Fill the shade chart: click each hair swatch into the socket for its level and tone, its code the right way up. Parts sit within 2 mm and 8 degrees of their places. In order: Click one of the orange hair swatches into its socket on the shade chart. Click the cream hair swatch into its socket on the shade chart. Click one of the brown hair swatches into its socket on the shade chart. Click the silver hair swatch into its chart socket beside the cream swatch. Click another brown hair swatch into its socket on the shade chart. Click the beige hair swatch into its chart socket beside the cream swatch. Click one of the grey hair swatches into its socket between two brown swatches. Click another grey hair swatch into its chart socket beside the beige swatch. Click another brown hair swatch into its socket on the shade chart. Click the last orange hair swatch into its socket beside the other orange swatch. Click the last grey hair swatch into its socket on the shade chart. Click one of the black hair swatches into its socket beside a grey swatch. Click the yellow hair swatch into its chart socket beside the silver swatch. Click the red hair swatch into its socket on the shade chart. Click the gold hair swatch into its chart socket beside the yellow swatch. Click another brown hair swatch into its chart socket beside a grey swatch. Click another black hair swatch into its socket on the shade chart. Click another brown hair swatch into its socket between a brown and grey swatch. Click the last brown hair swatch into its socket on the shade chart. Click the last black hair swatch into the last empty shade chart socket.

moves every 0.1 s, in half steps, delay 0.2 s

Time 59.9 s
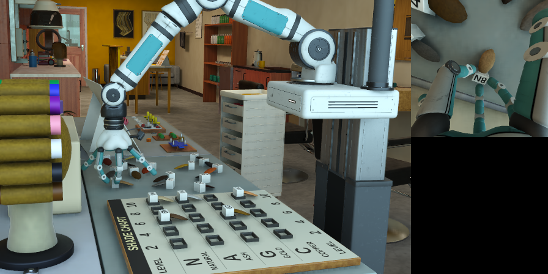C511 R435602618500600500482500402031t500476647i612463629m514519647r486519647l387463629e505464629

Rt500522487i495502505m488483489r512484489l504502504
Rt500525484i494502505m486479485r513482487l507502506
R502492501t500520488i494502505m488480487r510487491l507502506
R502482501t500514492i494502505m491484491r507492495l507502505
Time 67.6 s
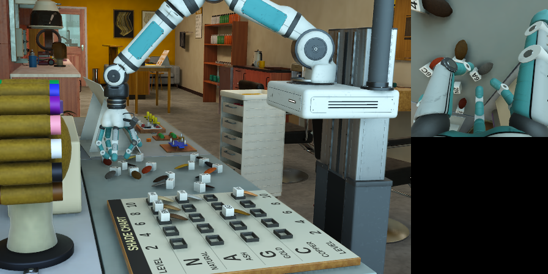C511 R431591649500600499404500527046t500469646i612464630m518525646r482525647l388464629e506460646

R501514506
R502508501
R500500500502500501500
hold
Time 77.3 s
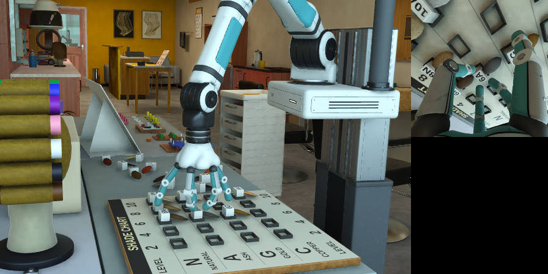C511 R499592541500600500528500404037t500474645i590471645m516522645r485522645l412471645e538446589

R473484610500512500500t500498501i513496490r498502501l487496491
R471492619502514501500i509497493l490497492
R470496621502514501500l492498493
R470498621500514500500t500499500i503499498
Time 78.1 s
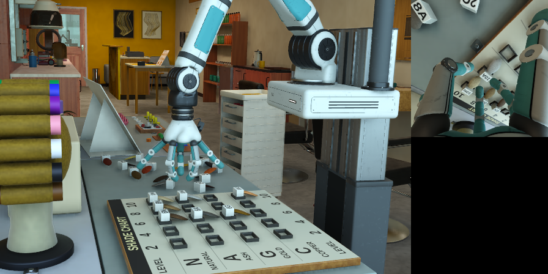C511 R486588587500600499510499401046t500469646i612464630m518525646r482525647l387464629e531437614

R473512610502514501500
R479520593502510501500i502499498
R485526569500508500500
R491526541
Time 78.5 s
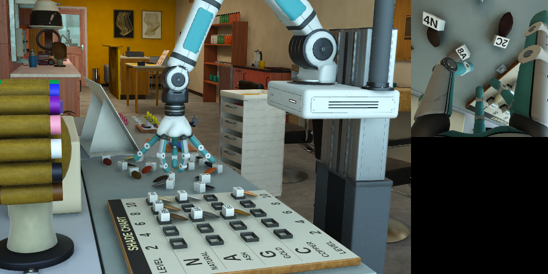C511 R480590611500600500500500400046t500469646i611464631m518525646r482525647l387463629e526438626

R497524520502502501500i501500499
R499516507
hold
R500500500
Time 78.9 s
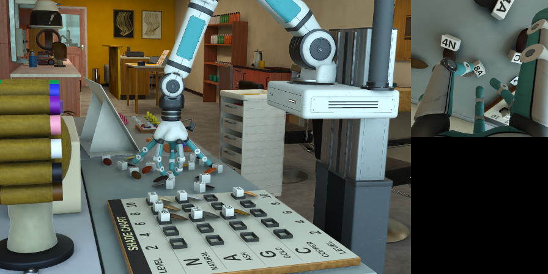C511 R478596619500600500497500400046t500469646i612464630m518525646r482525647l387463629e521441628

Ri502499498
hold
hold
R502506501500512500500i501500499
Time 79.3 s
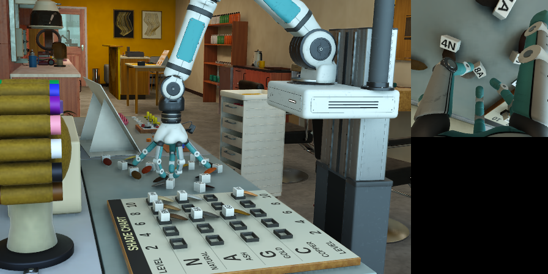C511 R478596619500600500497500400046t500469646i612464630m518525646r482525647l387463629e521441628

R502516501500522500500t500501500m500499500r501498500
R503522502500518500500t500505500m498496500r503495500
R503524502t500508500m496494500
R500518503t500507500r503495499
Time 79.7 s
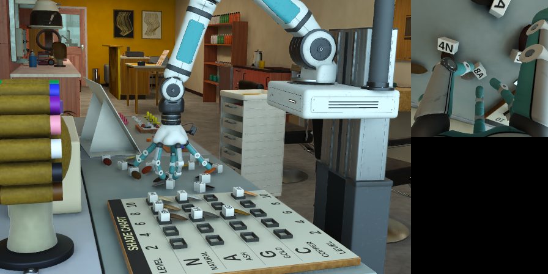C511 R478599619500600500486500401043t500470646i612464630m518524646r483524647l387463629e519443627

R500512503t500505500r504495500
Rt500504500m497497500
Rt500508496i500499500m495494497r504494497l502500501
Rt500517490i497501502m491488492r509488491l504501504
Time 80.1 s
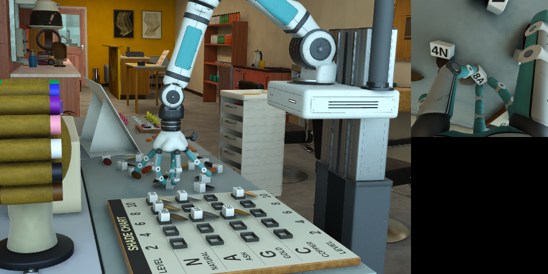C511 R478602619500600500486500401031t500477647i612464631m515519646r486519647l387463629e517445627

Rt500523485i494502505m487483488r513483487l506502505
R503494502t500521487i494502505m488484489r512484489l506502505
R503484502t500523485i494502505m487482487r513482487l506502505
R503466500500502500500t500525484i494502505m486480486r514480486l506502505
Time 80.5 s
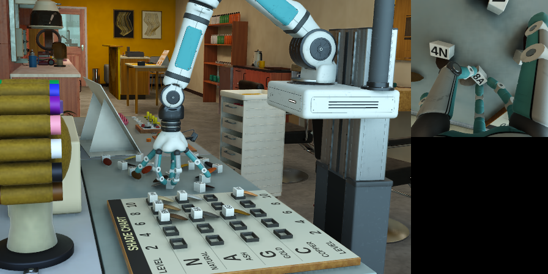C511 R478602619500600500486500401028t500479645i607465634m513518646r487518646l392465633e518445627

R504454495500508500500t500526483i494502504m485479485r515480485l506502504
R505448484500520500500t500527482i494502504m485479484r515479484l506502504
R509450472500536500500i497501502l506502504
R512462459500554500500i495502503l507502504
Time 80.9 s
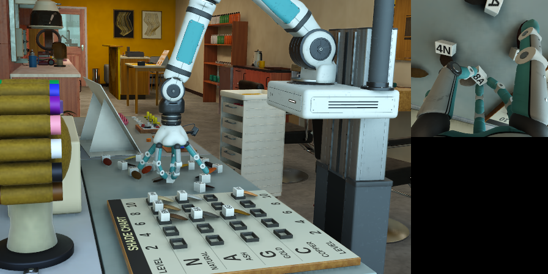C511 R478595618500600500482500402028t500479645i600467640m513518646r487518646l399467639e523439627

R515476448498566499500
R516488439498576499500
R518496438500580500500i497501501m485478484l503501502
R519500436499582502500
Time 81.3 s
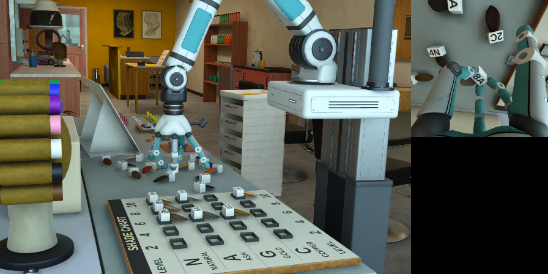C511 R481587606500600500437500422028t500479645i595469643m513518645r487518646l407469643e528436622

R518498438499582502500t500527481i497501501l502501501
R519498439498582499500i496501502l500501500
R519498439498582499500
R518498438499582502500t500527482l501500500
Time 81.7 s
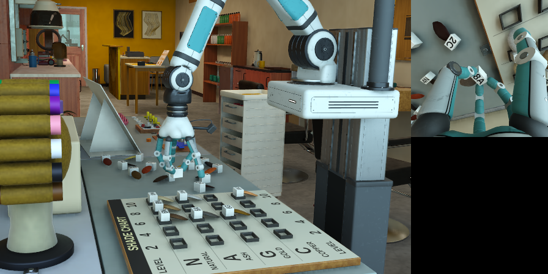C511 R484587594500600501407500464028t500479645i592470644m513518645r487518646l409470645e531437615

R518498438499580502500
R519498436498580499500
R518498438498582499500l501501500
R518498438499582502500
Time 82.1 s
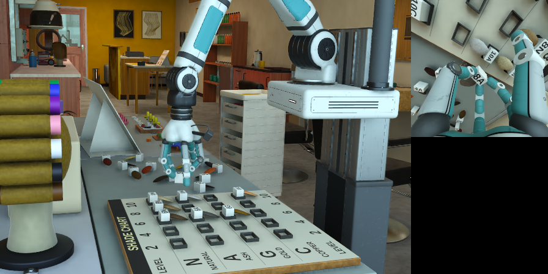C511 R488588580500600501403500523028t500479645i589471645m513518645r487518646l410470645e533438607

R518500438499582502500
R518502441498578499500
R516508444498574499500
R514514455500562500500
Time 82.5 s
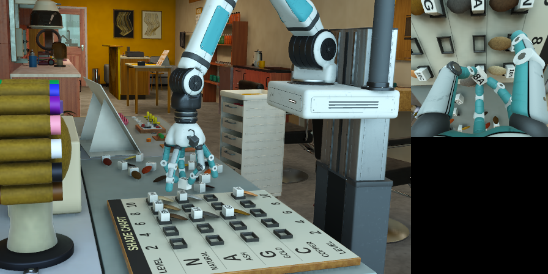C511 R491588566500600501433499574028t500479645i589471645m513518645r487518646l411471645e535440600

R511518466499546502500
R507520481499528502500
R503518492498514499500
R503510500
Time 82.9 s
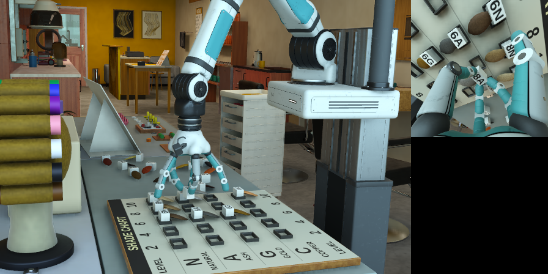C511 R494591557500600500468499595028t500479645i589471645m513518645r487518646l411471645e535444595

R502504501499500502500
hold
hold
hold
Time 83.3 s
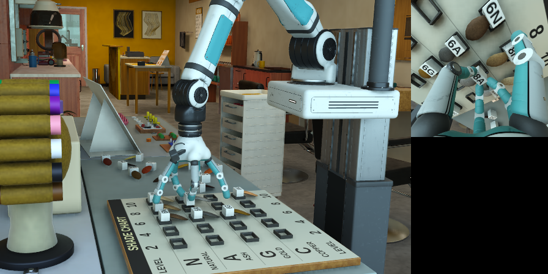C511 R494594556500600500472500596028t500479645i589471645m513518645r487518646l411471645e534445594

R502502504500502500500
R502506504500504500500
R502508504
R503510502
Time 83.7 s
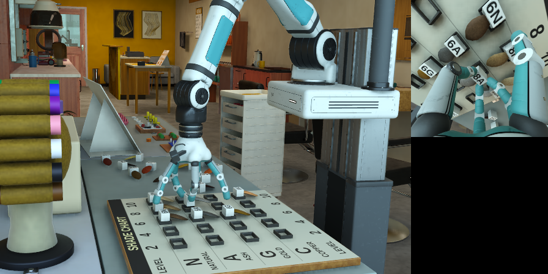C511 R494595556500600500473500596028t500479645i589471645m513518645r487518646l411471645e534446594

R502512501
R502514501
R502518504
R502518504
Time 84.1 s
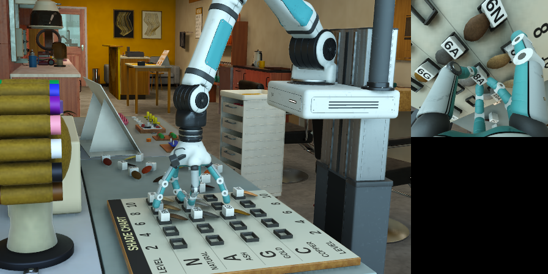C511 R494598556500600500473500596028t500479645i589471645m513518645r487518645l411471645e533448593

R503524502
R503530502
R502530504
hold
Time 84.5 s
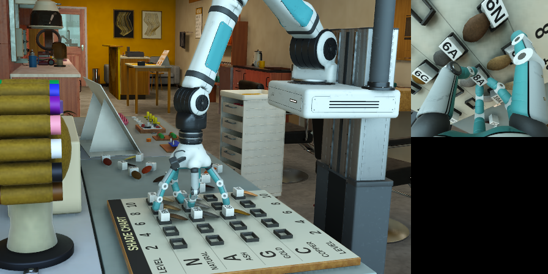C511 R494598556499600500473500596027t500480644i589471645m513519645r487518645l411471645e532449592

R502522504
R502512504
R502504504
R502496504
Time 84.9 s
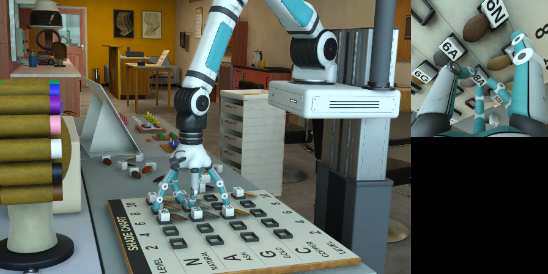C511 R494598556499600500473500596028t500480644i589471645m513519645r487518645l411471645e533449592

R502496504
R502494504
hold
hold
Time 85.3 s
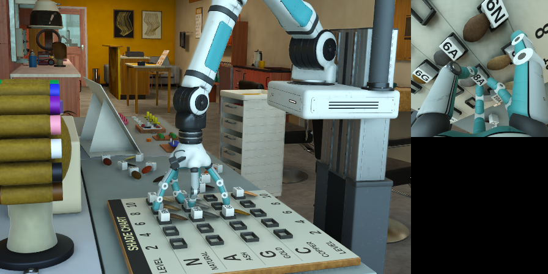C511 R494598556500600500473500596028t500480645i589471645m513519645r487518645l411471645e533448593

R503496502t500521487m488483489r512484489
R503498502t500508496m496494497r504494497
Rt500499500m500500501r499500500
R502496504m500501500r499500500
R502492504r499501500
R502488504500502500500t500500499m500501499
R498476509500504500500t500498499i502499499m501502499r499502499l498499499
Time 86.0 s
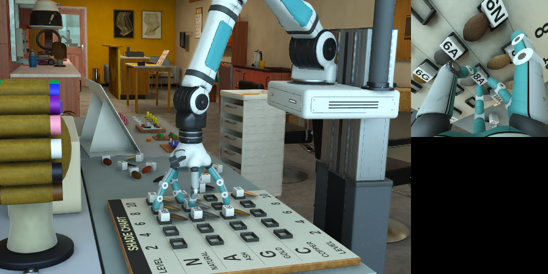C511 R494598556500600500473500596032t500477646i589471645m515520646r486519646l411471645e533448593

R491466518500506500500t500500499m501501500r500501500
R479462540500514500500t500496500i504499498m503503500r498503500l496499498
R467464563500522500500t500495501i513496493m503503501r497504501l487496493
R454472583500530500500t500494501i513496492m503503501r497504501l484495490
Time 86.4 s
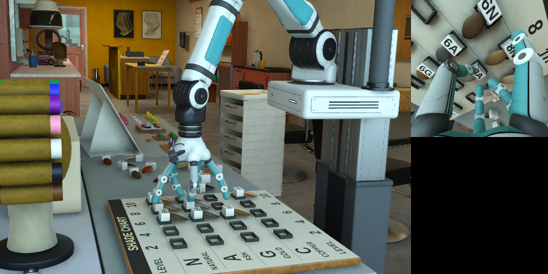C511 R492592560500600500479500598036t500475645i591470644m516522645r485521645l409471644e534443597

R444482598500536500500t500496501i513496491m502503501l485495490
R442492607500540500500r498502501l489496492
R441496609500540500500i506498495l493497494
R441498609500540500500i506498495
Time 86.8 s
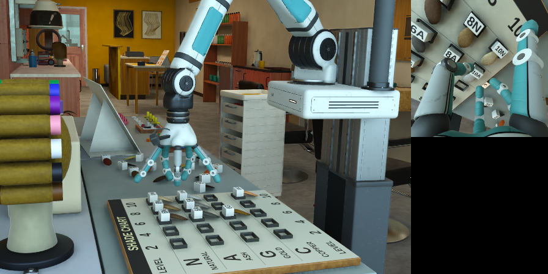C511 R482588577500600500500500600045t500469646i602467638m518525646r482524646l393466634e530440609

R441498609502540501500i506498495l498499498
R441500609502540501500l497499497
R441500609502540501500
R438498609502540501500i504499497
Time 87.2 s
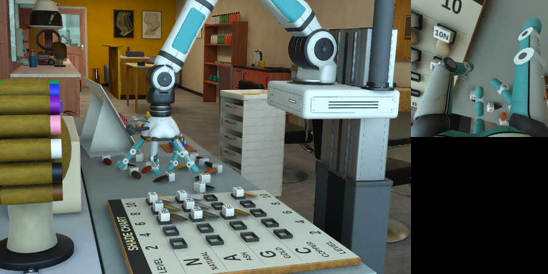C511 R469587600500600500530500595047t500469646i606466635m519525646r481525647l389464631e523441621

R438498609502538501500i504499497
R440498608500538500500i504499497
R441498609500538500500i504499496
R441498609502536501500i503499497
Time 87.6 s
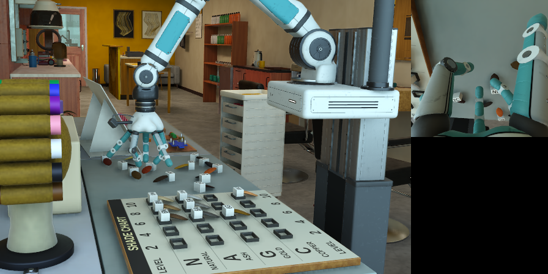C511 R456588623500600500557500582047t500469646i610465632m519525646r481525647l388464630e517445633

R441498609502530501500
R440498608502520501500
R440498608502512501500
R440498608
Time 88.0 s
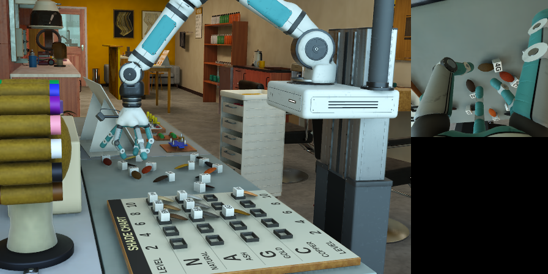C511 R443588646500600500575500566047t500469646i613464629m519525646r481525647l388464630e512451645

R442498607
R442500607
R441500606
R443504603
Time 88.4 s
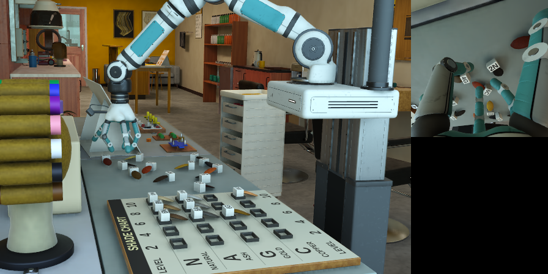C511 R429587669500600500577500563047t500469646i613464629m519525646r481525647l388464630e507462656

R447512595
R456520580
R468526558
R482526534
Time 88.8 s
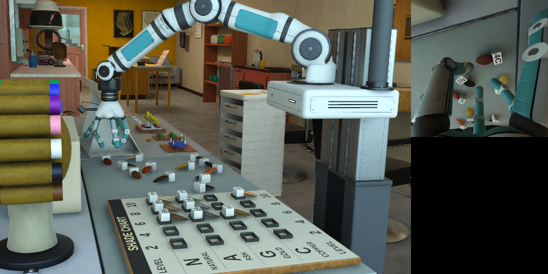C511 R416590693501600500577500564047t500469646i613464629m519525646r481525647l388464630e502480666

R492522514
R499514504
R502506501
hold
